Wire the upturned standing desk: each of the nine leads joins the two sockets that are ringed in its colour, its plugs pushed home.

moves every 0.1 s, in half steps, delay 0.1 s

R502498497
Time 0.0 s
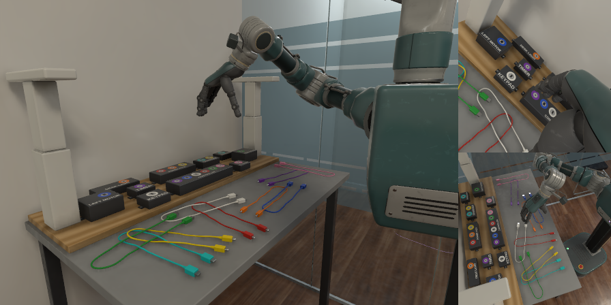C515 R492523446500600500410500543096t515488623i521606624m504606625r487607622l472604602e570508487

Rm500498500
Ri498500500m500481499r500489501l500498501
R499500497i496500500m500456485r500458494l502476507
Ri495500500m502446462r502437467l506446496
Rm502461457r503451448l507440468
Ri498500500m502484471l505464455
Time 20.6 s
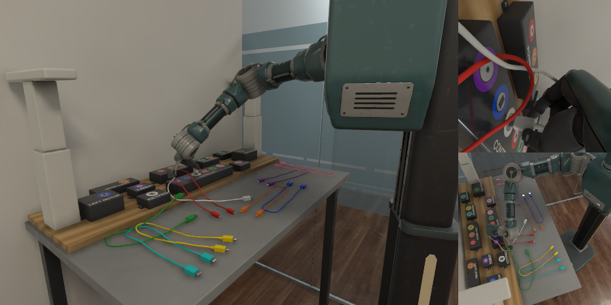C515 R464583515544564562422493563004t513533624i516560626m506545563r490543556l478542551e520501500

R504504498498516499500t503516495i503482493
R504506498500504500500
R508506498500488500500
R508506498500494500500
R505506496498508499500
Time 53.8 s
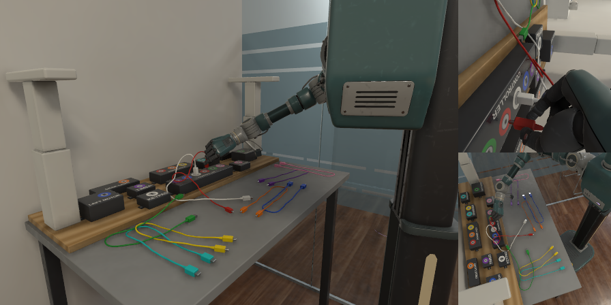C515 R476579524430564531454493411002t516533624i516557626m507544566r490542559l478541553e588508517

R495504497
R495502497e498516496
R495502497e499520494
R494504498e499518494
Re498512496
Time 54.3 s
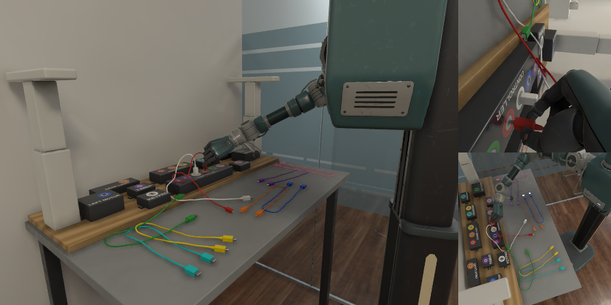C515 R474581524429564531454493411002t516533624i516557626m507544566r490542559l478541553e587512516

R502502497
R507504497t501507498i501492497m500500499r500500499l500500499
R506506499t501508498i501491497m500501498r500501498l500501499e506514495
Rt502510497i502490496l500501498
R503504499t502511497i502489496m500500498
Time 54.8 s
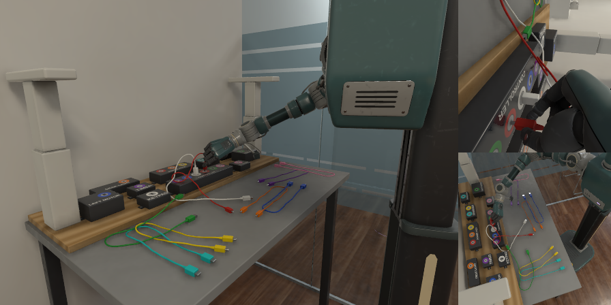C515 R474582524429563531454493411002t515533624i516557626m507544565r490542558l478541553e588513516

Rt503512496i502487495r500500499
Rt503513496m500500499
hold
R501504498501498498500t503522492i504477490m500500501
R502510501501492498500t505534484i507466481
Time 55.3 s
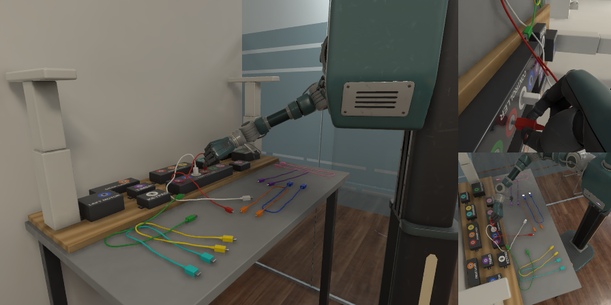C515 R474582524429563531454493411002t516534624i516557626m507545563r490543556l478542551e588514515

R502514504500484500500t505534483i507465480m499500500e489528492
R503516507500476500500t506534483i507464479e484538489
R503518507499468497500m500500499e471548485
R502518508499462497500e461550483
R503520507499460497500e448552481
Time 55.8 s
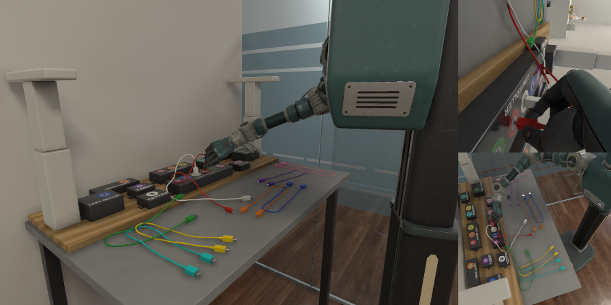C515 R474583525425563522467493406000t514536623i516557626m506545564r490543556l478542551e585520514

R503520507499460497500e438546481
R501520503501470496500e444532486
Rt506532484
R498520499502496497500
hold
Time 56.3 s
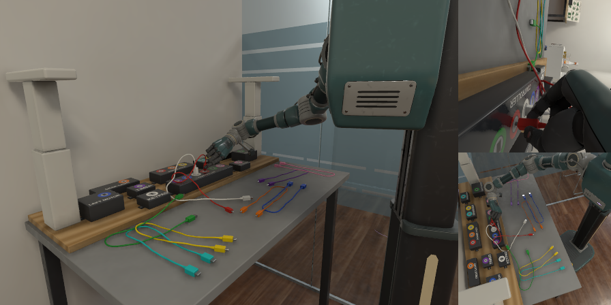C515 R474583526422562498497493400000t512537623i516558626m507545563r490543556l478542551e575528511

hold
hold
R500510500t506523490i505472487
R501506498t502507498i501491497
R501502498t500499500i500501500
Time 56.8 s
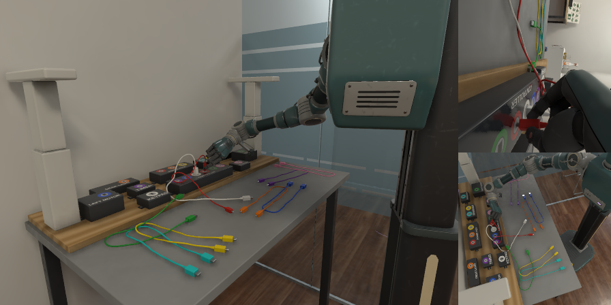C515 R474583525422563497498493400000t510537622i516558626m507545563r490543556l478542551e574528511

R501498496t501499500i500501500
R501496496t501498500i500501500
Rt501498500i500501500
Rt502494500i499506499m500500502r500499502l500499501
Rt504491501i499507499l501498503
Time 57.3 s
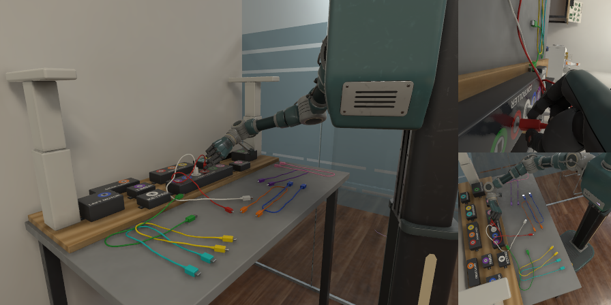C515 R474583526423563498497493400003t509534623i516561626m507545563r490543556l478542551e575527511

Rt504494501m500499507r500498506l501498505
Rt503498501i500502500m500499504r500499504l500500504
Rt502500501m500498505l500500502
Rm500499504r500500502l500500502
hold
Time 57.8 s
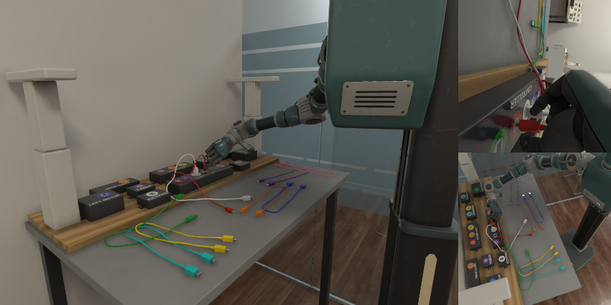C515 R474583525423563498497493400013t514527624i515567625m507543569r490541562l478540556e576527511

Rr500500502l500500502
Rm499501502r500500502
Rr500500502l501500501
Rl501500501
hold
R501496498503496499500
R501494498506490499500
